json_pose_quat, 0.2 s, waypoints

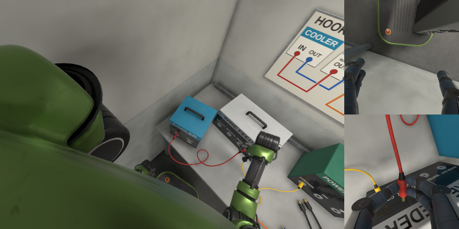R 476 -201 1027, 24 27 -93, 46 82 35, 9, tips 0 -12 144, 12 15 146, -12 14 147. L 36 215 764, -1 0 -100, -100 0 1, 126, tips 0 75 145, 12 -74 147, -12 -74 147. Base. Head 32 61. Camera 86 35 1829, 41 26 -87, 53 -85 0
{"right": {"position": [0.476, -0.201, 1.027], "rotation": [0.084, 0.256, 0.949, 0.164], "gripper": 0.009, "thumb": [0.000, -0.012, 0.144], "index": [0.012, 0.015, 0.146], "middle": [-0.012, 0.014, 0.147]}, "left": {"position": [0.036, 0.215, 0.764], "rotation": [0.005, 0.706, -0.708, -0.005], "gripper": 0.126, "thumb": [0.000, 0.075, 0.145], "index": [0.012, -0.074, 0.147], "middle": [-0.012, -0.074, 0.147]}, "base": [0.000, 0.000, 0.000], "head": [0.564, 1.065]}

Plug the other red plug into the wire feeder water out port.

{"right": {"position": [0.506, -0.139, 1.015], "rotation": [0.078, 0.233, 0.948, 0.202], "gripper": 0.000, "thumb": [0.000, 0.017, 0.127], "index": [0.012, -0.011, 0.134], "middle": [-0.012, -0.013, 0.134]}, "left": {"rotation": [0.006, 0.706, -0.708, -0.005]}}
